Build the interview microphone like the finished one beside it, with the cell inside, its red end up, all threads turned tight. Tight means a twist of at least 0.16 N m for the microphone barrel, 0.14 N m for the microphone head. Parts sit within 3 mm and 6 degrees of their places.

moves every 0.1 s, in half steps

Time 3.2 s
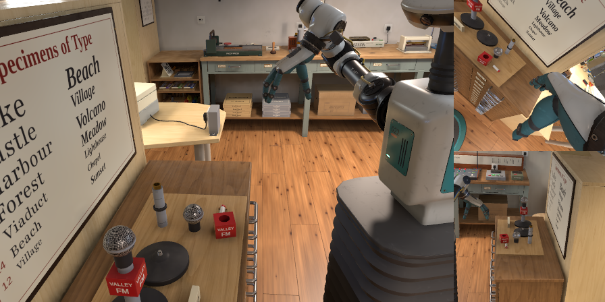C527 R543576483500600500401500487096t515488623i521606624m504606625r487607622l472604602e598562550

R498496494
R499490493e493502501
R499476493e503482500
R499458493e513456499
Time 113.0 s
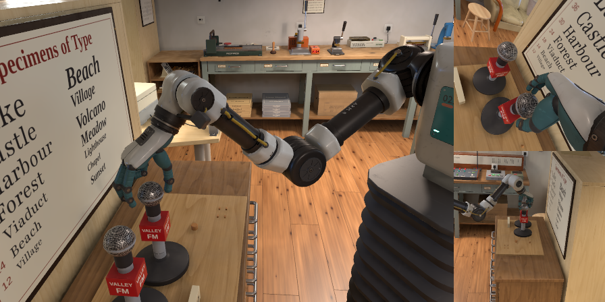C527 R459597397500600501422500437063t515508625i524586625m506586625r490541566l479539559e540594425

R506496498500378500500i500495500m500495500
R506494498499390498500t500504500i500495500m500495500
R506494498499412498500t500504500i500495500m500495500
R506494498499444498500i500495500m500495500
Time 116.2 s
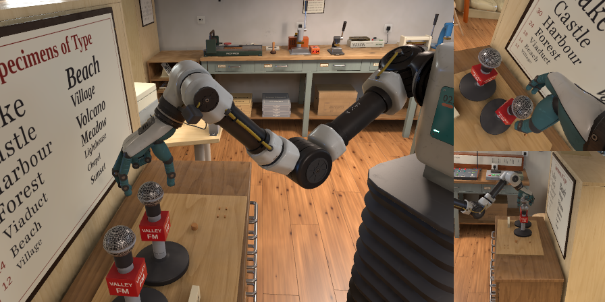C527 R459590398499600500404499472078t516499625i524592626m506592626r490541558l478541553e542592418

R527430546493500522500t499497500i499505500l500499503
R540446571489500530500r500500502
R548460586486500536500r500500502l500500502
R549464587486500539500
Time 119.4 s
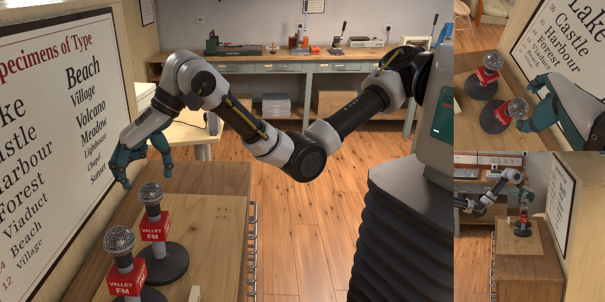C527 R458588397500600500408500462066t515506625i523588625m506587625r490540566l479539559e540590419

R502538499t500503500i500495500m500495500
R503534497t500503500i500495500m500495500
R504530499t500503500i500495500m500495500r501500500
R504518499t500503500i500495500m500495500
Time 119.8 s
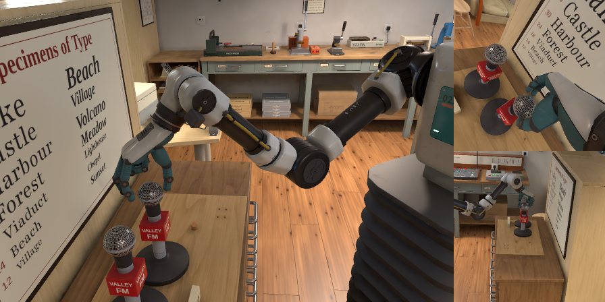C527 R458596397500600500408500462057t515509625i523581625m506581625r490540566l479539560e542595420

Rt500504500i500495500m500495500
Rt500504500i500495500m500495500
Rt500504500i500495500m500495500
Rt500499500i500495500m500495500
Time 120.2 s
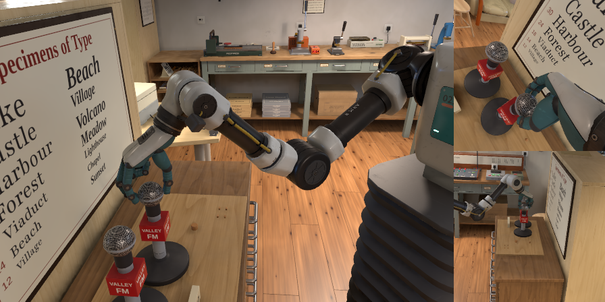C527 R458597397500600500408500462049t515512625i523576626m506576625r490540566l479539560e542595421

Ri500495500m500495500
Rt500503500i500499500m500499500
Rt500512499i500497499m500497499r500500498l500500498
Rt501519498i500495499m500495498r500500497
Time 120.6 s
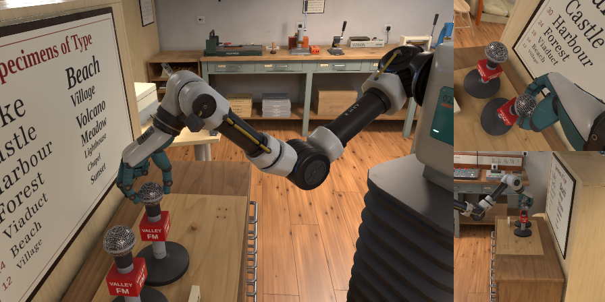C527 R458597397500600500407500462047t515512625i523573626m506573626r491540566l479539559e542595420

Rt501520497i499492498m500493497l500500497
Rt501520497i499490498m500490497r500500497l501500497
R503494497500504500500t501521496i499489498m500489497r500500497
R503494497500512500500l501500498
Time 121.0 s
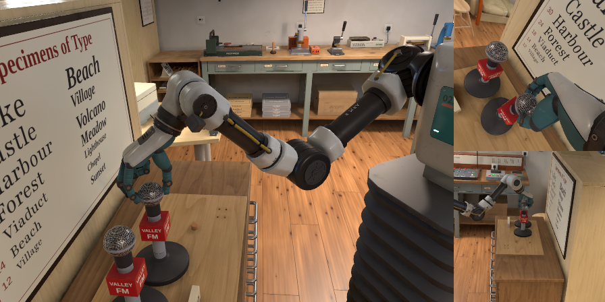C527 R458597397500600500407500463044t515514625i524573625m506573625r491540562l479539556e543595420

R502494499500518500500t501522496r499500497l500500498
R502494499501520502500t502522496l500500498
R503494500501520502500
R503494500501522502500t506522496r500501497l500501498
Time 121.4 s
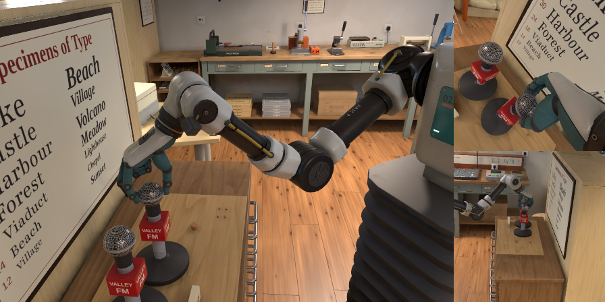C527 R458597397500600500403500474044t511514624i524572625m507573625r490540559l479539554e544596418

R503496500500500500500
Rt509522496m499489497l500501498
R503496500
Rr500501499l500501499
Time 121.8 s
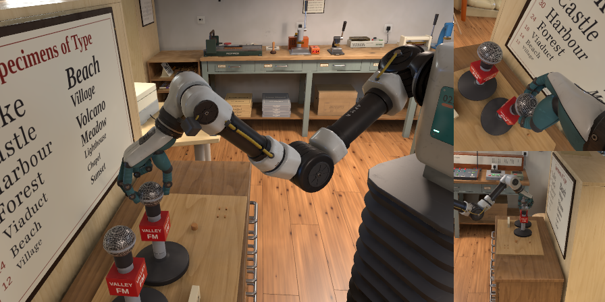C527 R458597398499600500404499474044t513514624i525572625m507573625r490541557l479541552e544596418

hold
Rt507521497m499490497
Rt504510499i499495499m500495499
R503492497t500499500i500501500m500501500r500499500l500499500
R503490497t500498500i500503500m500502500
R504488499t500496500i500504500m500504500
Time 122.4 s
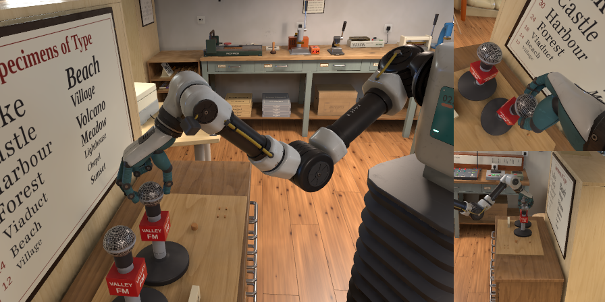C527 R458597397500600500404500474048t513511624i525574625m507574626r490541556l478541551e544595418

R504480499t501490500i500515500m500514500r500499502l500500502
R504470499t502480499i499523500m500523500r500501505l501499505
R505450503500500503500t502486500i499519500m500519500r500500505
R510430512498500507500t501493500
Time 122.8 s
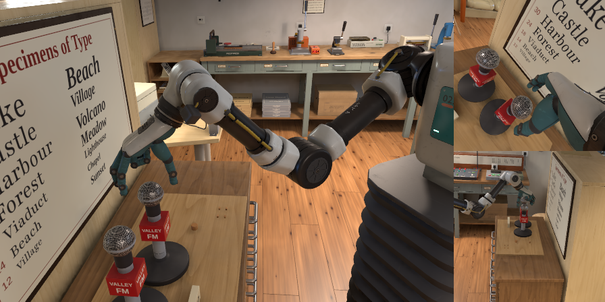C527 R459590398498600500403498474087t515494624i524596626m507596626r490540561l479540556e542593417

R522426534495500515500t500501500r500500502l500500502
R537438561491500526500t500502500r500500502l500500502
R547456581488500535500
R550462589486500539500r500500502l500500502
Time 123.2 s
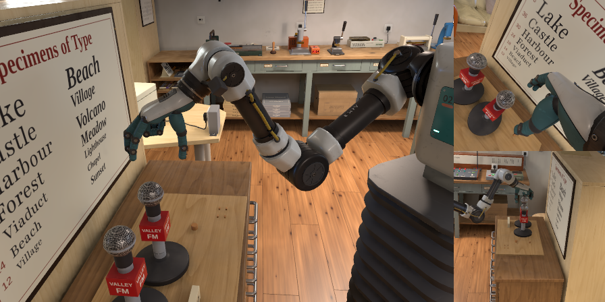C527 R464579410480598493405479475086t515496624i524597626m507597626r491540563l478539558e543598424

R547468581487500537500r500500502
R542474572489500533500
R532488549491500523500r500500502l501500501
R521506527496500514500
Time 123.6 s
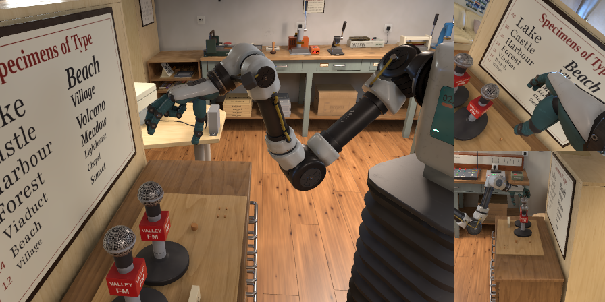C527 R471575422461591486412459477086t515496624i524597626m507597626r491540566l479539559e547610441

R509512508
R504508499
hold
hold
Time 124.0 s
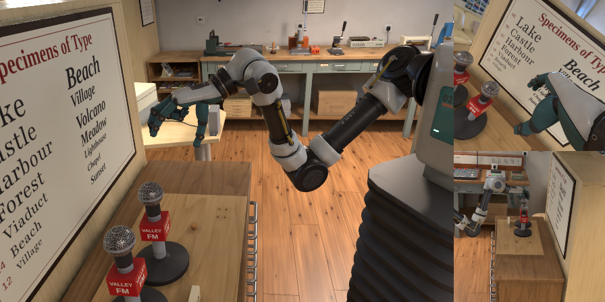C527 R471577423460591487412458477086t515496624i524597626m507597626r491540566l479539559e549612444

hold
hold
R504496499498500501500
hold
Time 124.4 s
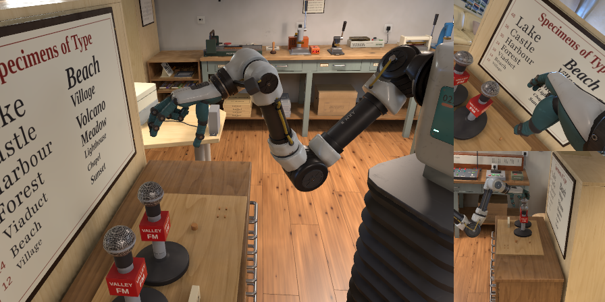C527 R471577423460590486412457477086t515496624i524597626m507597626r491540566l479539559e549612445

hold
hold
hold
hold
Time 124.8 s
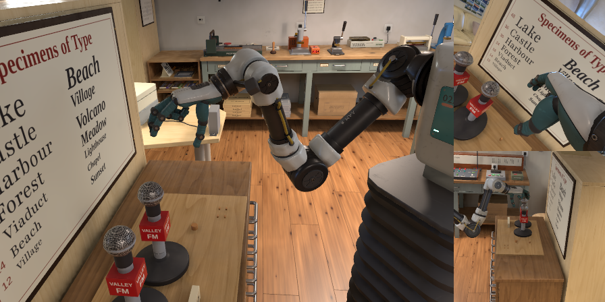C527 R471577423459590486413457477086t515496624i524597626m507597626r491540566l479539559e550612445

hold
hold
hold
hold
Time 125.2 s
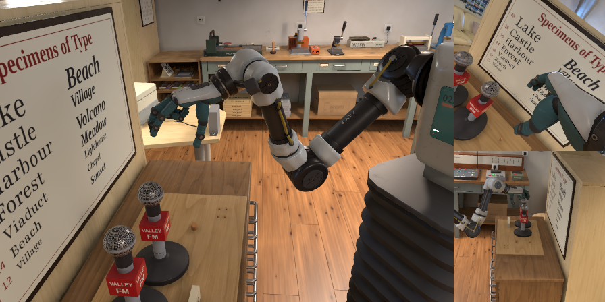C527 R471577423459590486412457477086t515496624i524597626m507597626r491540566l479539559e550612445

done
